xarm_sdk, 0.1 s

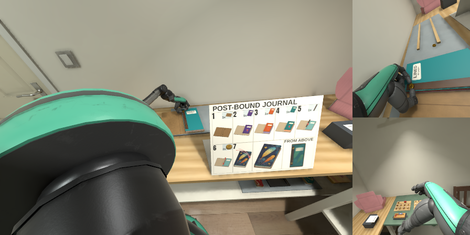R 380 -426 568, 67 43 -60, 67 -71 24, 96, tips 15 -12 123, 21 106 124, 4 106 125, -13 107 122, -28 104 102. L 433 607 28, 5 -15 -99, -99 8 -7, 7, tips 18 -31 107, 18 -61 108, 7 -44 63, -10 -41 57, -22 -41 52. Base. Head 58 38. Camera 89 73 532, 36 67 -65, 84 -53 -8
right.set_servo_cartesian([380.0, -426.4, 567.9, 158.2, -49.8, 60.4])
right.set_gripper_position(850)
right.move_thumb(14.9, -12.0, 123.1)
right.move_index(21.1, 105.6, 124.2)
right.move_middle(3.9, 106.3, 125.3)
right.move_ring(-12.5, 106.7, 121.6)
right.move_little(-28.1, 104.4, 102.2)
left.set_servo_cartesian([432.5, 606.6, 27.6, -176.1, -8.2, -95.2])
left.set_gripper_position(63)
left.move_thumb(17.5, -30.9, 107.0)
left.move_index(18.2, -61.5, 107.8)
left.move_middle(6.7, -44.5, 62.8)
left.move_ring(-9.5, -41.1, 56.9)
left.move_little(-22.1, -40.8, 51.8)
base.move(0.0, 0.0, 0.0)
head.move(57.9, 38.0)

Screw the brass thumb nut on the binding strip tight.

right.set_servo_cartesian([379.7, -426.5, 568.2, 158.2, -49.9, 60.4])
left.set_servo_cartesian([431.8, 607.7, 28.7, -175.9, -8.0, -70.7])
left.set_gripper_position(86)
left.move_thumb(17.5, -29.5, 105.8)
left.move_index(17.2, -64.4, 107.8)
left.move_middle(6.7, -43.0, 68.3)
left.move_ring(-9.5, -40.1, 60.9)
left.move_little(-21.1, -39.8, 54.8)
base.move(0.1, 0.1, 0.0)
head.move(57.8, 37.9)
